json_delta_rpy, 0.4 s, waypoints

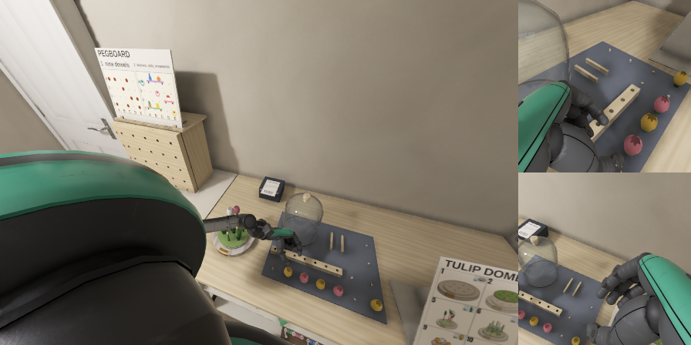R 420 -161 480, -18 38 -91, 91 42 -1, 30, tips 15 24 125, 21 69 126, 4 70 125, -12 70 122, -28 72 109. L 364 165 106, -14 -64 -76, -98 20 1, 23, tips 15 -21 125, 15 -73 126, 6 -43 74, -10 -40 66, -21 -39 59. Base. Head 42 38. Camera 66 58 717, 58 53 -62, 67 -74 0

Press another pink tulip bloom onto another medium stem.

{"right": {"position": {"x": 0.0, "y": -0.2, "z": -0.1}, "thumb": {"thumb_x": 0.1, "thumb_y": -0.2, "thumb_z": 0.0}, "index": {"index_x": 0.0, "index_y": 0.4, "index_z": 0.1}, "middle": {"middle_x": 0.0, "middle_y": -0.6, "middle_z": 0.0}, "little": {"little_x": 0.1, "little_y": -0.1, "little_z": 0.0}}, "left": {"position": {"x": -0.7, "y": -18.8, "z": -27.4}, "rotation": {"roll": -1.4, "pitch": 0.1, "yaw": 1.5}, "thumb": {"thumb_x": -0.2, "thumb_y": 0.2, "thumb_z": 0.0}, "index": {"index_x": -0.1, "index_y": 0.2, "index_z": 0.0}, "middle": {"middle_x": -0.1, "middle_y": -0.3, "middle_z": -0.4}, "ring": {"ring_x": -0.1, "ring_y": 0.1, "ring_z": 0.0}, "little": {"little_x": 0.3, "little_y": 0.0, "little_z": 0.1}}, "base": {"forward": -0.1, "left": -0.2, "turn_left": 0.0}}
